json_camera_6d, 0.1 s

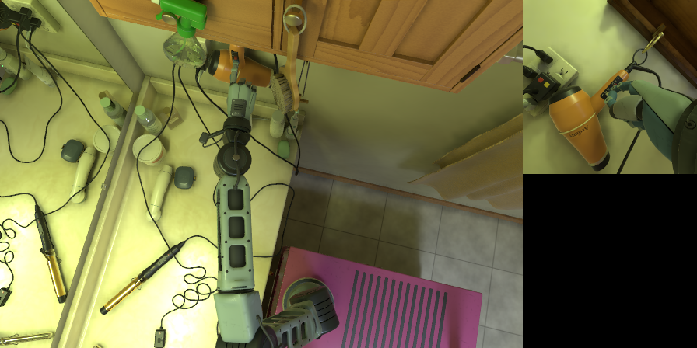R -53 -226 974, 10 -62 78, 8 -77 -63, 0, tips 28 66 79, 24 93 102, 4 34 54, -8 31 49, -18 31 46. Camera 2150, -1 -20 -98
{"arm": {"position": [-0.053, -0.226, 0.974], "rotation": [-0.992, -0.124, 0.025, 0.081, -0.774, -0.629], "gripper": 0.000, "thumb": [0.028, 0.066, 0.079], "index": [0.024, 0.093, 0.102], "middle": [0.004, 0.034, 0.054], "ring": [-0.008, 0.031, 0.049], "little": [-0.018, 0.031, 0.046]}}

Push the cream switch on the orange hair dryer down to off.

{"arm": {"position": [-0.053, -0.225, 0.982], "rotation": [-0.992, -0.125, 0.026, 0.081, -0.774, -0.628], "gripper": 0.000, "thumb": [0.027, 0.066, 0.080], "index": [0.024, 0.093, 0.102], "middle": [0.004, 0.034, 0.054], "ring": [-0.008, 0.032, 0.050], "little": [-0.018, 0.032, 0.046]}}
